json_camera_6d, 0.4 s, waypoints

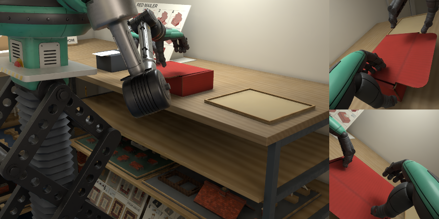R 22 -184 1328, 20 74 65, 55 -63 55, 72, tips 15 3 125, 21 90 125, 4 90 125, -13 91 122, -27 93 108. L -65 -177 1466, 21 98 -1, -96 21 18, 68, tips 15 -5 124, 21 -88 125, 5 -89 126, -13 -89 121, -27 -91 109. Base. Camera 1205, -1 -95 -32
{"right": {"position": [0.022, -0.184, 1.328], "rotation": [-0.812, -0.247, 0.528, 0.548, -0.631, 0.548], "gripper": 0.072, "thumb": [0.015, 0.003, 0.125], "index": [0.021, 0.090, 0.125], "middle": [0.004, 0.090, 0.125], "ring": [-0.013, 0.091, 0.122], "little": [-0.027, 0.093, 0.108]}, "left": {"position": [-0.065, -0.177, 1.466], "rotation": [-0.181, 0.024, -0.983, -0.962, 0.206, 0.182], "gripper": 0.068, "thumb": [0.015, -0.005, 0.124], "index": [0.021, -0.088, 0.125], "middle": [0.005, -0.089, 0.126], "ring": [-0.013, -0.089, 0.121], "little": [-0.027, -0.091, 0.109]}, "base": [0.000, 0.000, 0.000]}

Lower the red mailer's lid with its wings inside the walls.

{"right": {"position": [-0.033, -0.186, 1.380], "rotation": [-0.722, -0.216, 0.657, 0.605, -0.657, 0.449], "gripper": 0.072, "thumb": [0.015, 0.003, 0.125], "index": [0.021, 0.090, 0.125], "middle": [0.004, 0.090, 0.125], "ring": [-0.013, 0.090, 0.122], "little": [-0.028, 0.093, 0.108]}, "left": {"position": [-0.058, -0.200, 1.482], "rotation": [-0.060, -0.165, -0.984, -0.983, 0.178, 0.030], "gripper": 0.067, "thumb": [0.015, -0.006, 0.125], "index": [0.021, -0.088, 0.125], "middle": [0.004, -0.087, 0.125], "ring": [-0.013, -0.087, 0.121], "little": [-0.028, -0.090, 0.108]}, "base": [0.000, 0.000, 0.000]}
